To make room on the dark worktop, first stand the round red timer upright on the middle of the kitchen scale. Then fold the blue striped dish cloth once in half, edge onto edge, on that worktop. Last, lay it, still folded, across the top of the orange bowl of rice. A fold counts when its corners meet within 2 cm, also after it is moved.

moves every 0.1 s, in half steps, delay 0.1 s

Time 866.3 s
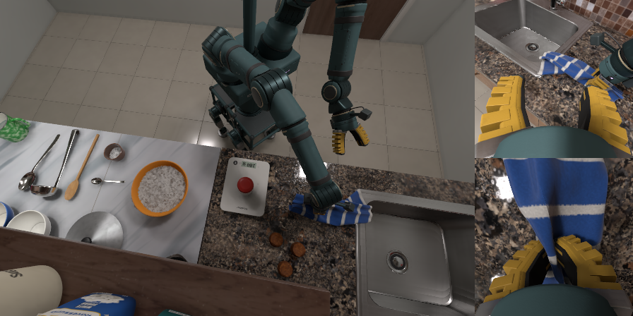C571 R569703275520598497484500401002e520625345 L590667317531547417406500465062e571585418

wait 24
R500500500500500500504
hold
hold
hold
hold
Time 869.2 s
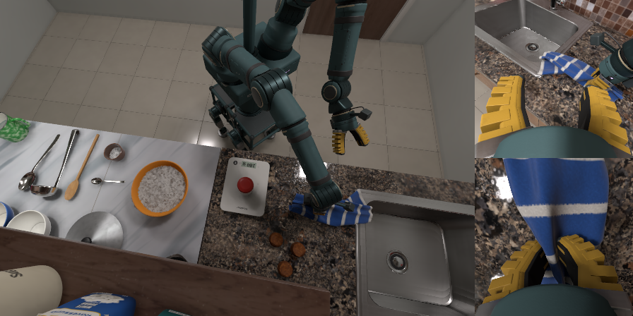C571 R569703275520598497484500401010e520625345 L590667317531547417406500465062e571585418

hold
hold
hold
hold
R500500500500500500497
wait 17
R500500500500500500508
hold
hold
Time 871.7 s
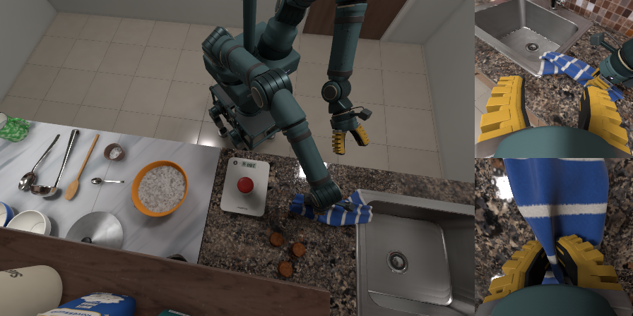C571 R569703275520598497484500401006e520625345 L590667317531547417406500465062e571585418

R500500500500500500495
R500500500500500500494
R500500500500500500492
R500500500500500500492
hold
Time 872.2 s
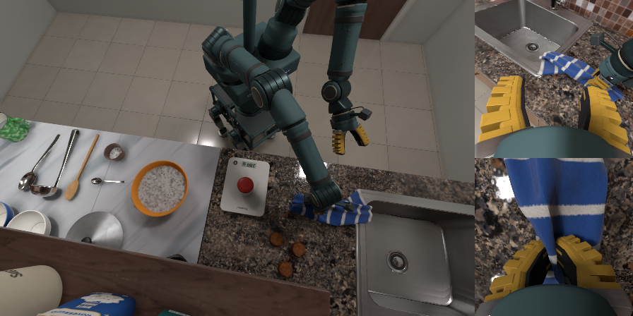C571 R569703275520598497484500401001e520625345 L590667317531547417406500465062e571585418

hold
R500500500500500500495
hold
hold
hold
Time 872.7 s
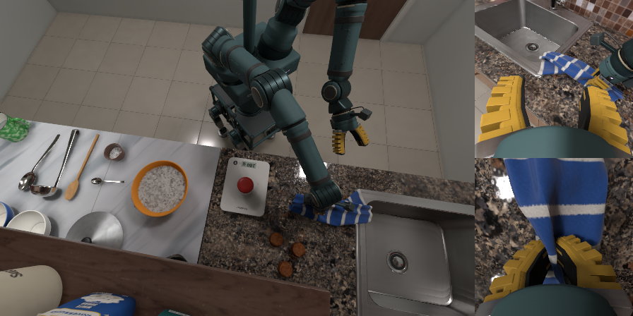C571 R569703275520598497484500401002e520625345 L590667317531547417406500465062e571585418

R500498500
R500490500
R500478502
R500470504
R500468504
R500468506
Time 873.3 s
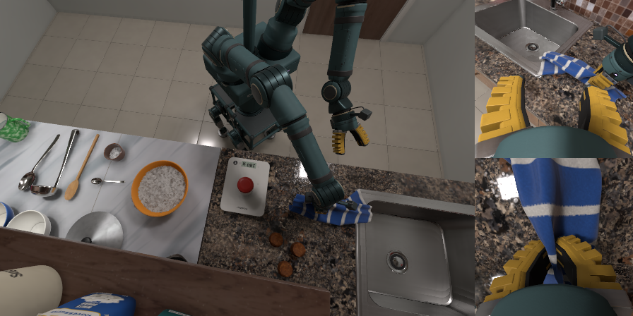C571 R569699276520598497484500401002e520623346 L590667317531547417406500465062e571585418

R500464506
R500460506
R501460508
R501460508
R501462508500500500500
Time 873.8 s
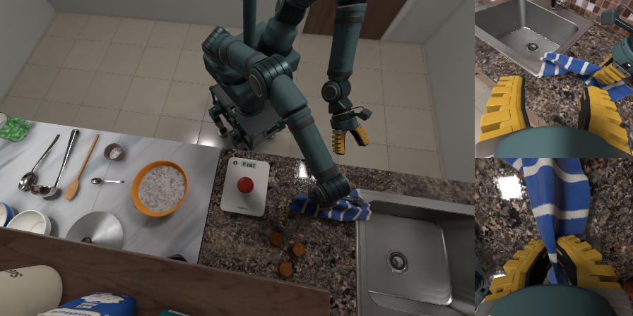C571 R569689277520598497484500401002e519617349 L590667317531547417406500465062e571585418

R502462506
R502464506
R500478504
hold
R500500500
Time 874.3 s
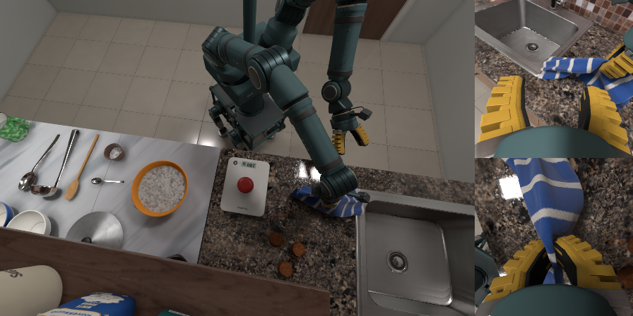C571 R569681279520598497484500401002e518612351 L590667317531547417406500465062e571585418

hold
hold
hold
hold
hold
hold
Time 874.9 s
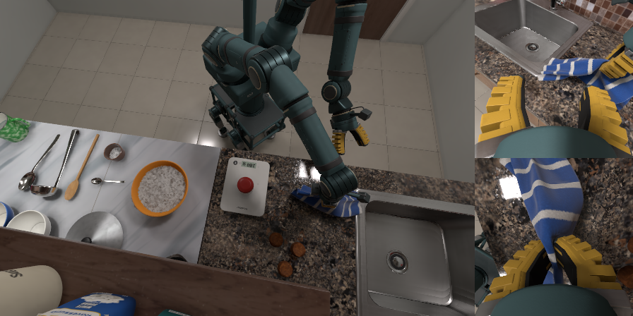C571 R569681279520598497484500401002e518612351 L590667317531547417406500465062e571585418

hold
R498476502
R498450504
R498434506
R497438508
R495440508498500500500
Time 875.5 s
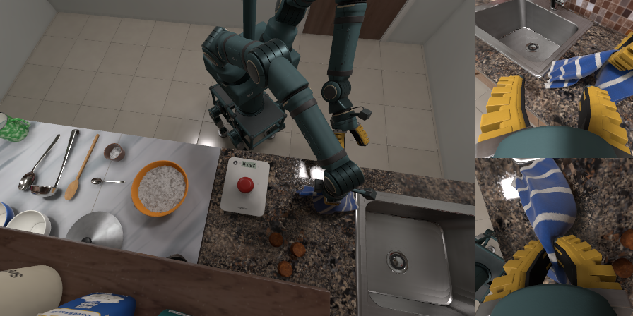C571 R569671280521598497484500401002e517609353 L590667317531547417406500465062e571585418

R495436510
R493434513496500500500
R489432515494500500500
R485434519492500501500
R483434521490500499500
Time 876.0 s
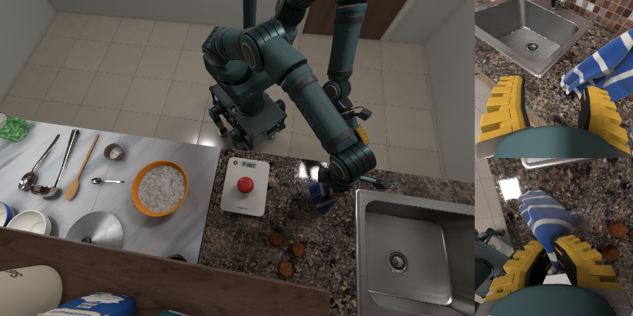C571 R567654283520598493484496401002e514600358 L590667317531547417406500465062e571585418

R484434523488500499500
R482434525488500501500
R482434523488500501500
R481436521490500501500
R485442517492500501500
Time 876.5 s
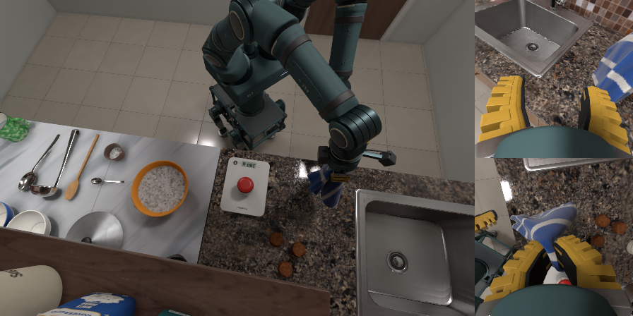C571 R562637289521596482483486402002e507587368 L590667317531547417406500465062e571585418

R491450513496500500500
R495456508
R496464506
R496478502
hold
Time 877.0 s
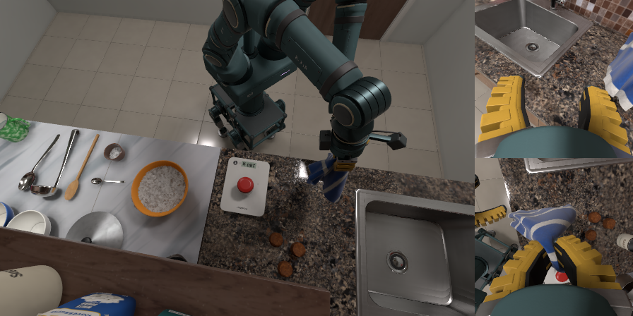C571 R560625292521596480483483403002e504583372 L590667317531547417406500465062e571585418

hold
hold
hold
hold
hold
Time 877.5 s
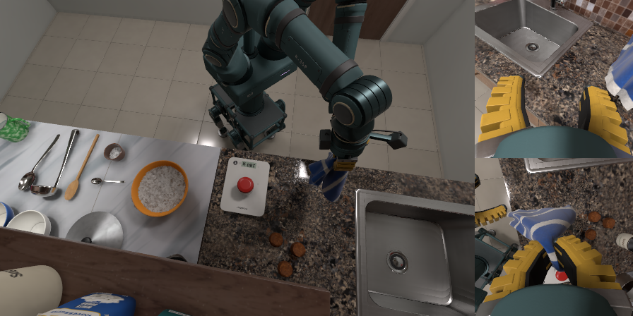C571 R560625292521596480483483403002e504583372 L590667317531547417406500465062e571585418

hold
hold
hold
hold
hold
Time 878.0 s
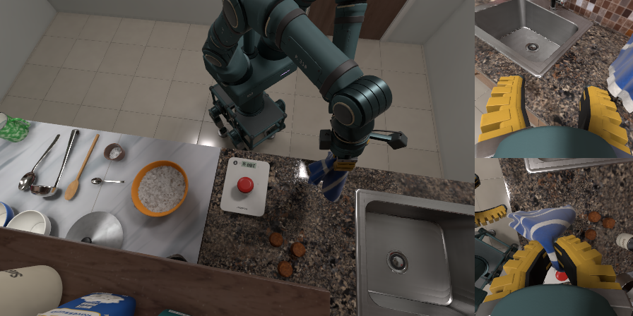C571 R560625292521596480483483403002e504583372 L590667317531547417406500465062e571585418

hold
hold
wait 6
R502500500500502500500 L483500521496498498495e509494509
R502502500500506500500 L467500540490496495492e507488518
R502502500502510502500 L460498551487494493500
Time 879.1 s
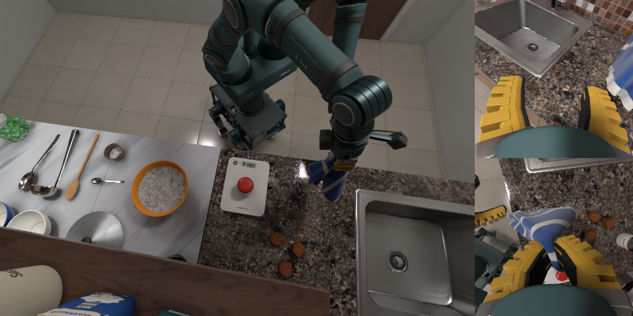C571 R560625292521596480482483403002e504583373 L588667320532545417407500464062e572584420

R502504500502512502500 L457500547487492493500
R504506496504514502500 L449502544485492493495
R502506498504518504500 L445502540483492491492
R504506498506522506500 L438504533483490489500
R506508498506526506500 L434504525483490489496
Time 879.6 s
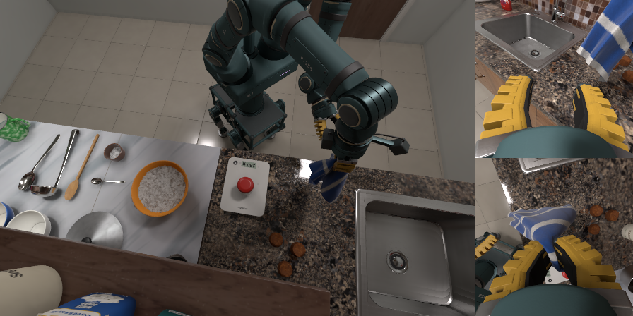C571 R561626291515597480470486406002e508585372 L575667332541531414409502458049e565583420

R506510496508532505500 L429506519481490489500e434516469
R508510497508534505500 L425506513479490489496e425522465
R508510497508534505500 L422506508479490489500
R506510496508534505500 L426506501481488489497
R508512495508534505500 L431506489481488489500
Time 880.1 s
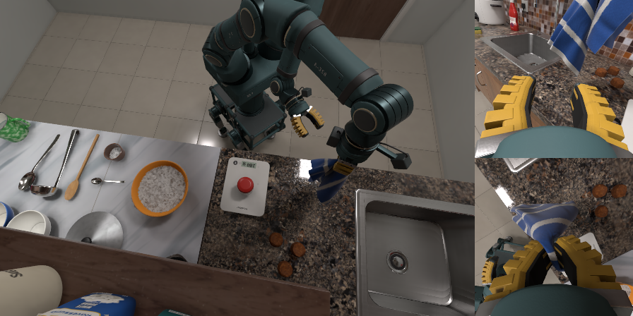C571 R562628291507599484447490416002e514589369 L558668336549513414413502450044e551587413

R506510496508530505500 L438506478481490489500
R502506496506518504500 L465504482e482530473
Le525516480
R502500502 Le547510485
Le551512484
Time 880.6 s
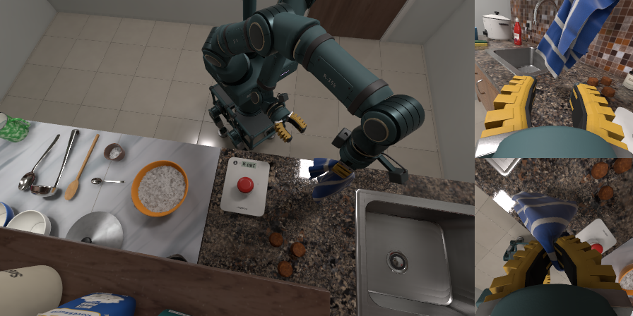C571 R563630290500599489431492428002e519595366 L546670333556500417417502444042e542595405

R500500500500502500500 L498502498498500500500e549518482
R502502498502508502500 L487502481494498496500e528530474
R504506498504516502500 L473504464490496495500e494542466
R504506496504518502500 L468504450487494493500
R502506498504516504500 L472504450487494493500
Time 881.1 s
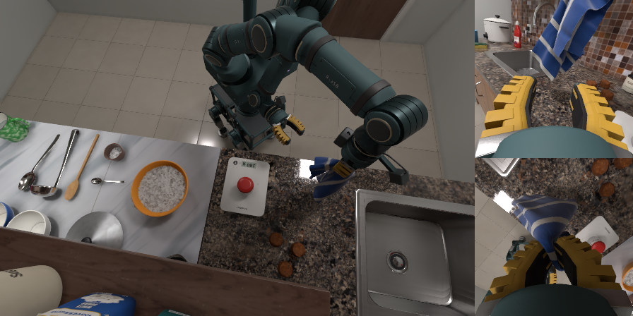C571 R564631290499600491427493432002e521597365 L543670329557496418418501443042e550601399

R502502500502510502500 L486502467
hold
hold
hold
hold
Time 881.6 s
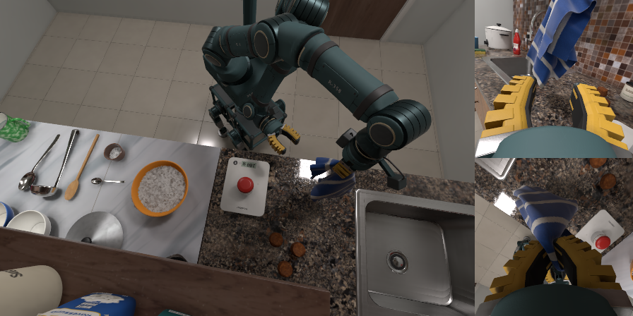C571 R564631289497600493422493438002e522599363 L539670322559489420420500441042e546607396

hold
hold
hold
hold
hold
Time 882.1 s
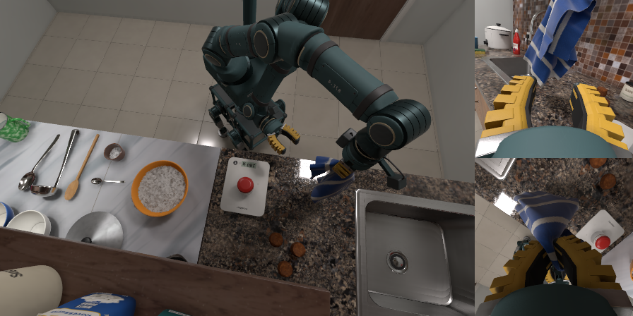C571 R564631289497600493422493438002e522599363 L539670322559490420419500441042e546607396

hold
hold
hold
hold
hold
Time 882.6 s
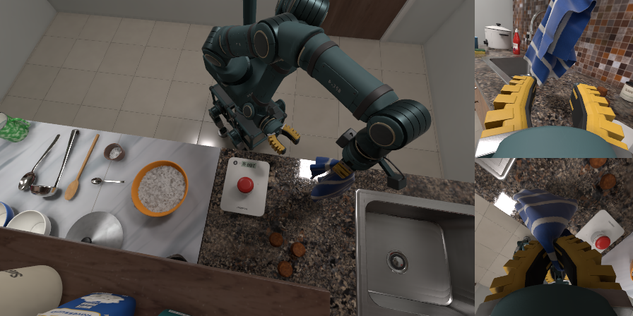C571 R564631289497600493422493438002e522599363 L539670322559490420419500441042e546607396

hold
hold
hold
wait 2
L517490485498492498495
L534480471498484498492
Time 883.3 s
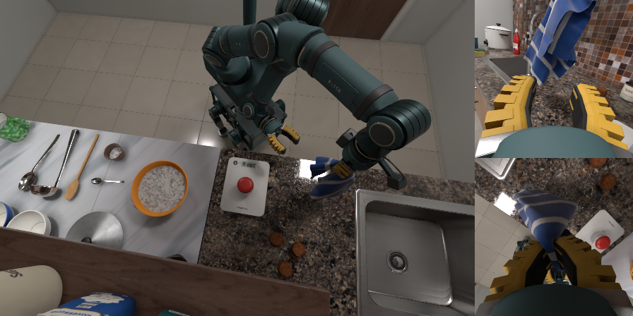C571 R564631289497600493422493438002e522599363 L540670322559489420420500440042e546607395

L544474465498480498500
L544474465498482498494
L542478467498486498500
L538484467498490498500
L536488467498494498500
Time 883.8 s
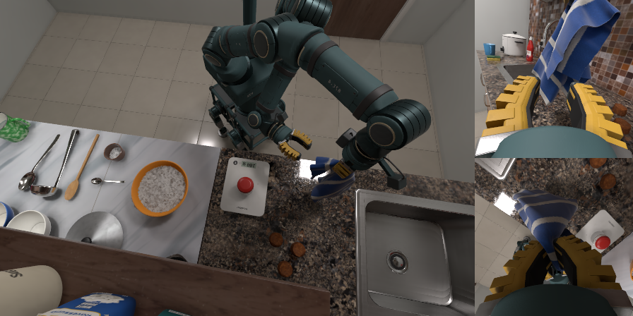C571 R564631289497600493422493438002e522599363 L550664314570487430429500430035e549608394

L532492470
L532492472
L532494474500500500500
L530494478
L527496484500500500465
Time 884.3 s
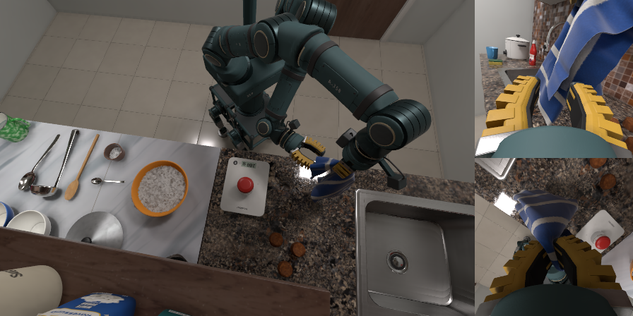C571 R564631289497600493422493438002e522599363 L558662306572486432431500427035e552611393

L517494491
hold
hold
L498502500
hold
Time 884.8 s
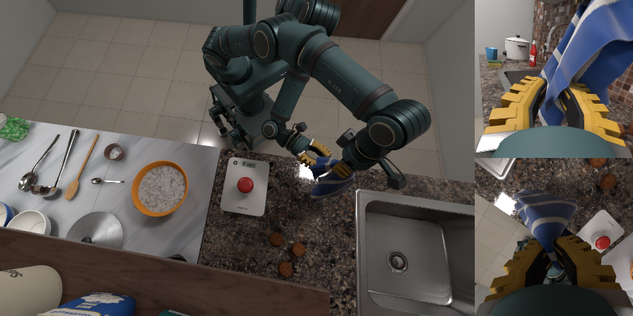C571 R564631289497600493422493438002e522599363 L562661304572486432431500427008e554611393

L500500500
hold
L500500500
hold
hold
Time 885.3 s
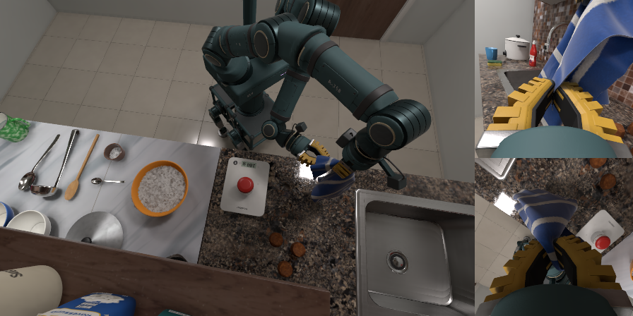C571 R564631289497600493422493438002e522599363 L562661304572486432431500427000e554611393

hold
hold
hold
hold
hold
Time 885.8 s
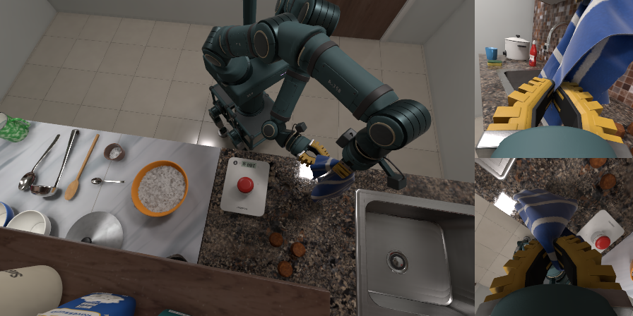C571 R564631289497600493422493438002e522599363 L562661303572486432431500427000e554611393

hold
hold
hold
hold
hold
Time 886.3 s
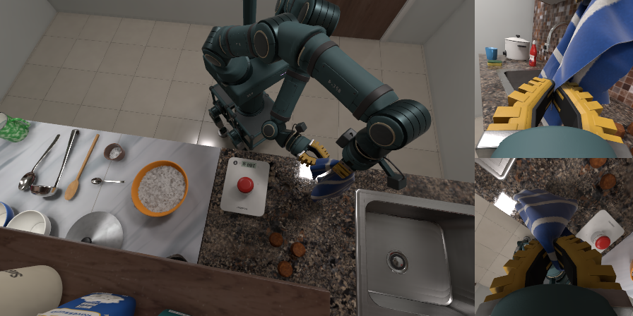C571 R564631289497600493422493438002e522599363 L562661303572486432431500427000e554611393

hold
hold
hold
hold
hold
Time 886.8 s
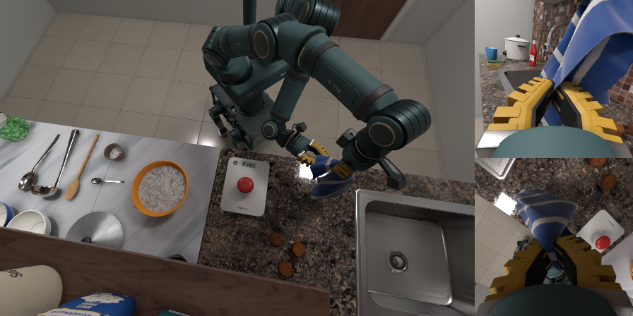C571 R564631289497600493422493438002e522599363 L562661303572486432431500427000e554611393

hold
hold
hold
hold
hold
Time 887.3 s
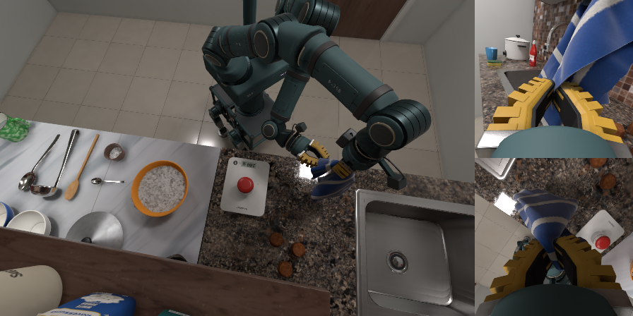C571 R564631289497600493422493438002e522599363 L562661303572486432431500427000e554611393

hold
hold
hold
hold
hold
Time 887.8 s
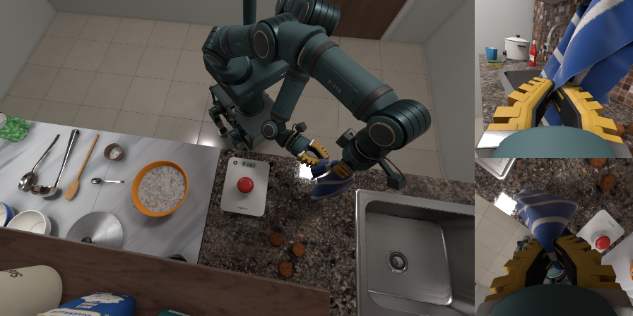C571 R564631289497600493422493438002e522599363 L562661303572486432431500427000e554611393

hold
hold
hold
hold
hold
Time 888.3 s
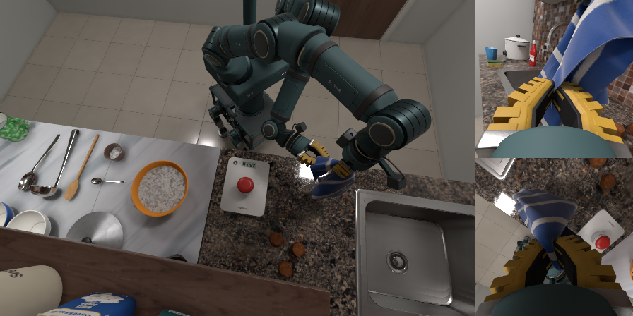C571 R564631289497600493422493438002e522599363 L562661303572486432431500427000e554611393

hold
hold
hold
hold
hold
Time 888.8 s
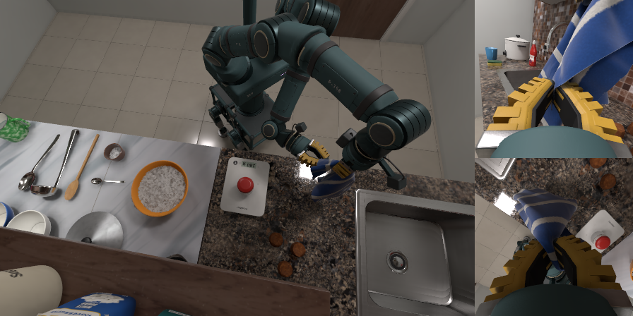C571 R564631289497600493422493438002e522599363 L562661303572486432431500427000e554611393

hold
hold
hold
hold
hold
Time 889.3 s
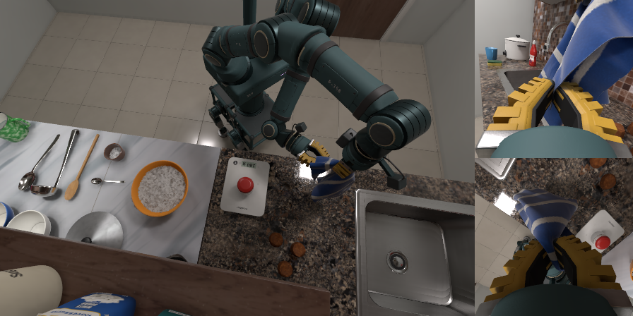C571 R564631289497600493422493438002e522599363 L562661303572486432431500427000e554611393

hold
hold
hold
hold
hold
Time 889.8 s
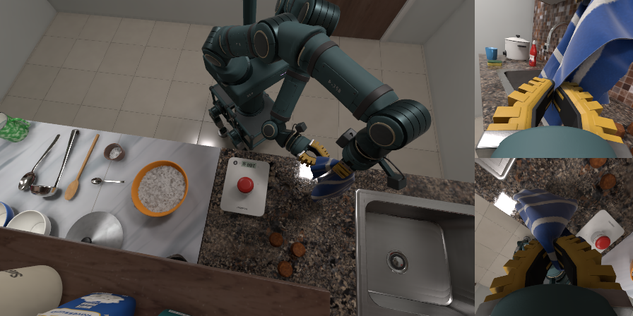C571 R564631289497600493422493438002e522599363 L562661303572486432431500427000e554611393

hold
hold
hold
hold
hold
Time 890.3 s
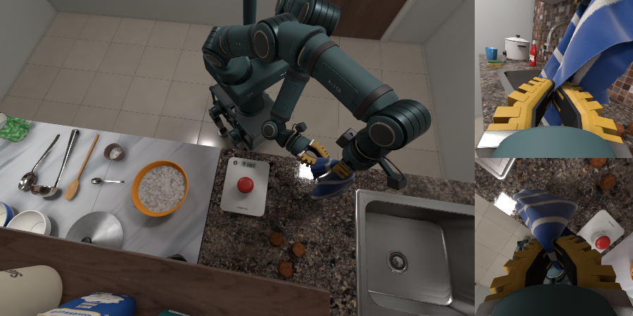C571 R564631289497600493422493438002e522599363 L562661303572486432431500427000e554611393

hold
hold
hold
hold
hold
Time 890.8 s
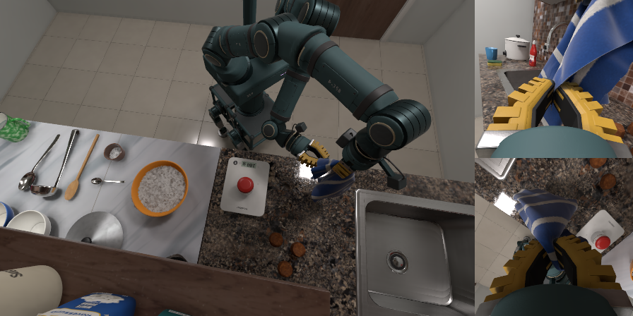C571 R564631289497600493422493438002e522599363 L562661303572486432431500427000e554611393

hold
hold
hold
hold
R500500500500500500539 L500500506
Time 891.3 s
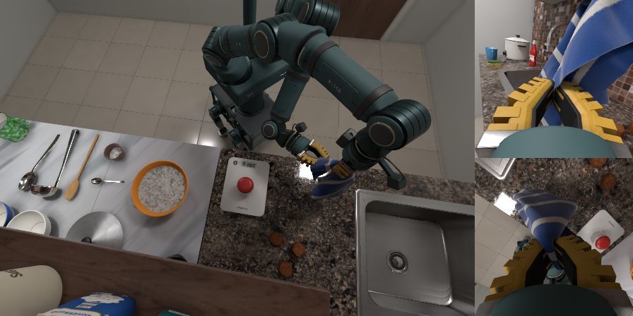C571 R564631289497600493422493438002e522599363 L562661303572486432431500427000e554611393

L499500514
L499500516
L497500516
L499502516
L499500516
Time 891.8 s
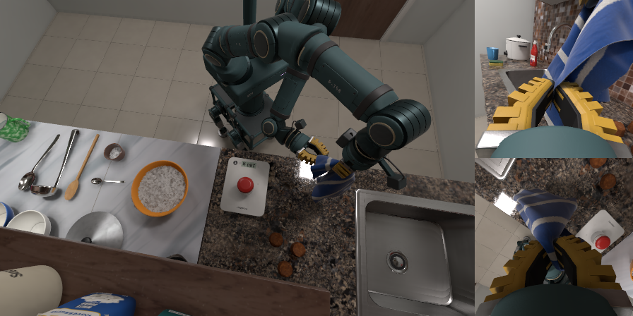C571 R564631289497600493422493438002e522599363 L562661306572486432431500427000e555610394

hold
R494500500 L500498502502500498500
R466498498494502496500 L506496496509502491500
R434494499487502491500 L511490491515506483500e497486510
R412490502483502487500 L515484491518508477500
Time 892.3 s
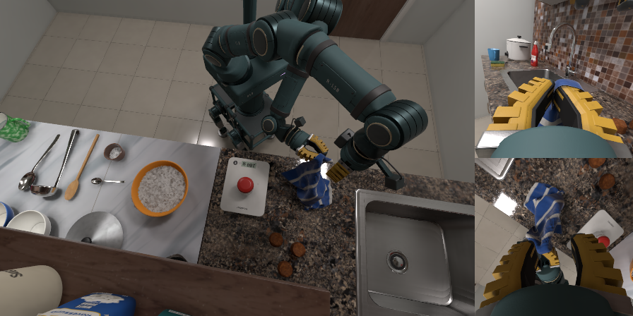C571 R562632289498600491422493438042e520596365 L562661308571486431431504428000e555608395

R404490503481502487500 L515484487522510472500
R404492501481504487500 L519484485524508472500
R402492499481504487500 L521486484524508472500
R404492501481502487500 L517484487524510472500
R408494503481502487500 L517482487524510474500
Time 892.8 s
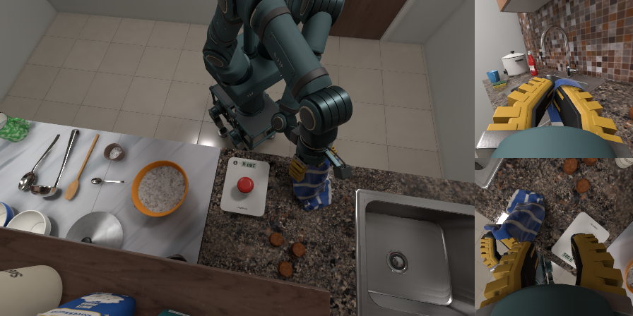C571 R537629289509596475419492442042e497578378 L567657305562484423430534437000e556604398

R422500504481502487500 L517480487524510472500
R440506504481502487500 L515474485524510472500
R460514505481502487500 L509472483524510472500
R476518506483504489500 L507468485524508472500
R486522507483504489500 L505468486524508472500
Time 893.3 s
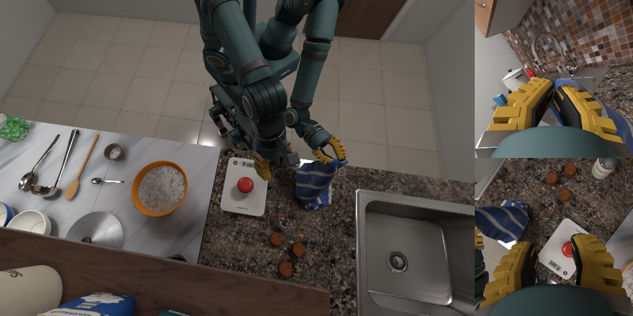C571 R519630290520589458417492444042e477572387 L571651301551488415438563454000e558598402

R491524509483502489500 L507464483524510472500
R495526510483502489500 L505464484524510474500e496476522
R497526510483502489500 L507462483524510472500
R501526510485502489500 L505464484524510472500
R499526508485502489500 L507464483524508472500
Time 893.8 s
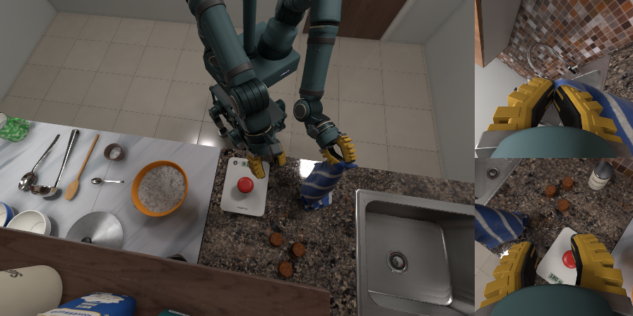C571 R517636292527579445415492447042e470570392 L572642297542496409454585475000e557592407

R499528508483502489500 L503464484524508474500
R499528510483502489500 L503462486522510474500
R503526512485502489500 L503464486522510472500
R505526510485502489500 L505466484524508472500
R507528510483502489500 L503466482524508472500
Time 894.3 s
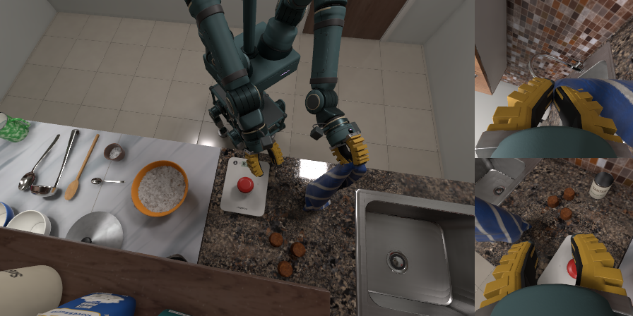C571 R517643295533567434414494450042e469570394 L573633292534506406476597497000e556588412

R511528511483502489500e501502490 L503466484524510472500
R517528513485502489500e499504484 L503470484524510472500
R517528511485504489500e505506482 L503470484524508474500
R525528512485502489500e519506481 L501472482524508472500
R531526514485502489500e526506478 L501474484524510472500
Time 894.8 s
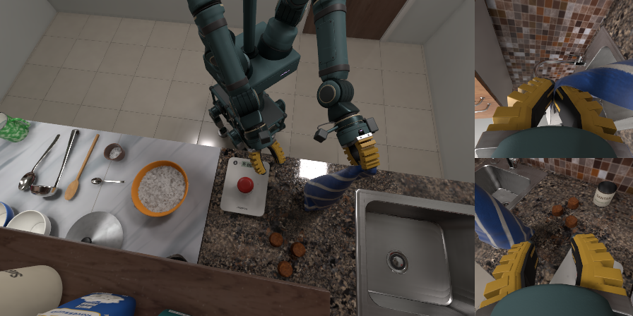C571 R520651298538553424412495453042e471570392 L574624288530519406502598520000e550587413

R539528515485502491500e536506475 L501476484524510472500
R543530517485502491500e546508473 L499474484524508472500
R545528517485502489500e550512470 L495476484522508472500
R547528519485502489500e552514468 L495476484522508472500
R547530519485502491500e554518466 L501478484524508474500
